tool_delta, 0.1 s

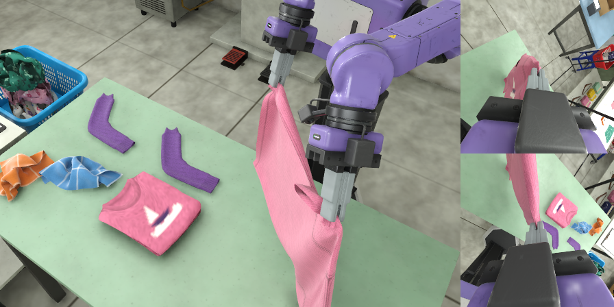R 96 584 700, -22 90 -38, -93 -31 -19, 3. L 148 532 342, -13 77 -63, -93 -31 -19, 3. Base. Camera 1835, 0 76 65, 100 0 0

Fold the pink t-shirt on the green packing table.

R504504489500500500498 L506504490500500500498
